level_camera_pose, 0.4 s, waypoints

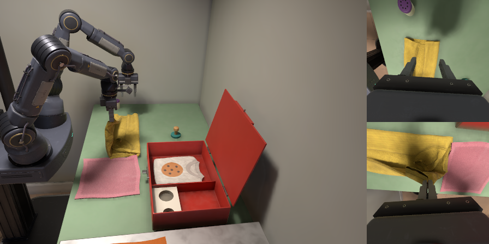R -294 643 1077, 0 100 0, 33 0 -94, 2. L -268 652 1380, 0 100 0, 99 0 17, 60. Base. Camera 815, 4 51 86, 100 -7 0
R427661519500600500533500406002 L433663595500600500599500517060 B500500500

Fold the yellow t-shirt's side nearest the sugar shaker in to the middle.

R427661519499600500546501411001
